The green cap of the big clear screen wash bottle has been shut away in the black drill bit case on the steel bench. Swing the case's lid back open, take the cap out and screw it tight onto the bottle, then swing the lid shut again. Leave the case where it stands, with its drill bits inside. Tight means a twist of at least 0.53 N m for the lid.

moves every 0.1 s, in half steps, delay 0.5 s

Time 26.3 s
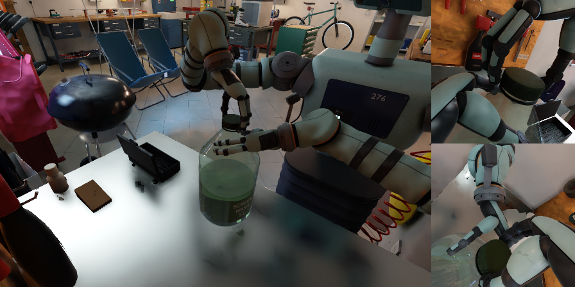C534 R513561365500600500553500415056t513504605i518573605m503573605e486561439 L513575365440545566574500567081t515507604i520415606m506406602e610564301

Rt502526495i499487497m501495497 Lt497459500i497532501
R502498501t504541487i499479494m501491496 Lt497458500
Rt504542486i499476494m501489497
R504496499500504500500t504543484i500473492m500485496
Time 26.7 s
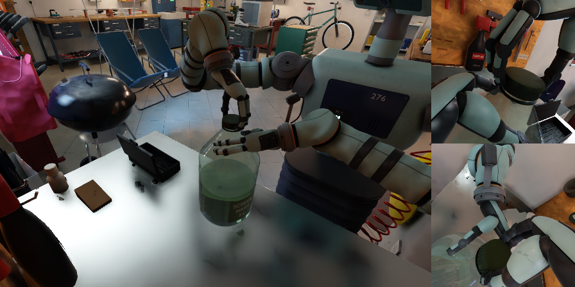C534 R513561365499600500553500415044t513509605i518566606m503565606e486561439 L513575365440545566574500567081t515507604i520415606m506407602e610564301

R504496499500522500500
R504498499500542500500t505542484i499473492e501492516 Lt497459500i497530501m499510501
R506498498500560500500
R503498497500572500500
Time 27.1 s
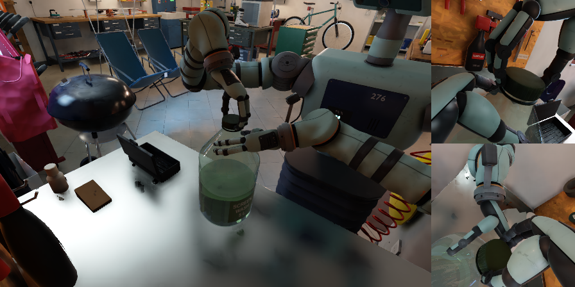C534 R513561365499600500553500415041t512511604i517566605m504565605e486561439 L513575365440545566574500567081t515507604i520415606m505407602e611564301

R503496497500578500500e500452519 Lt497461501m499510502
R503496497498578501500 Li497530502
R503498495498578501500t508542484 Lt497462501i497529502m499509502
R503498497500576500500 Lt497463501
